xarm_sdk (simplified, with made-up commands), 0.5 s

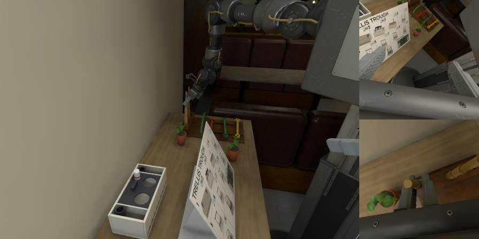R 143 -775 199, 32 -46 -83, -82 -57 0, 11. L 358 52 517, -36 -76 -54, -93 26 25, 110. Camera 768 121 695, -48 -73 -49, -84 54 0
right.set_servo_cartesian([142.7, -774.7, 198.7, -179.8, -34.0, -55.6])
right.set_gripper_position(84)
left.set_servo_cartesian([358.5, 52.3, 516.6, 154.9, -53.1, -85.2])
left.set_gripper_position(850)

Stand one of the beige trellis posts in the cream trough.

right.set_servo_cartesian([145.5, -774.1, 247.9, -179.8, -34.0, -55.6])
right.set_gripper_position(0)
left.set_servo_cartesian([358.6, 52.2, 516.6, 154.9, -53.1, -85.1])
